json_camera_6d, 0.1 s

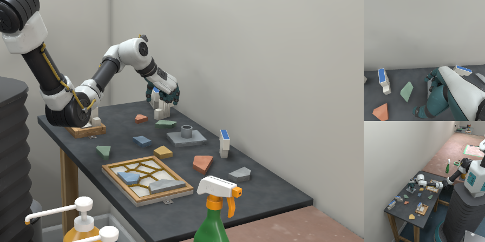R -63 -69 1966, -13 70 70, 99 13 6, 48, tips 15 4 124, 15 90 126, 6 44 74, -10 40 66, -22 39 60. Camera 764, 4 -93 -36
{"arm": {"position": [-0.063, -0.069, 1.966], "rotation": [0.049, -0.699, 0.713, 0.990, 0.127, 0.056], "gripper": 0.048, "thumb": [0.015, 0.004, 0.124], "index": [0.015, 0.090, 0.126], "middle": [0.006, 0.044, 0.074], "ring": [-0.010, 0.040, 0.066], "little": [-0.022, 0.039, 0.060]}}

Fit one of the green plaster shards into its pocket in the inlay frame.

{"arm": {"position": [-0.058, -0.059, 2.006], "rotation": [0.258, -0.667, 0.699, 0.966, 0.166, -0.199], "gripper": 0.047, "thumb": [0.015, 0.004, 0.124], "index": [0.015, 0.090, 0.126], "middle": [0.006, 0.044, 0.073], "ring": [-0.010, 0.040, 0.066], "little": [-0.022, 0.039, 0.059]}}
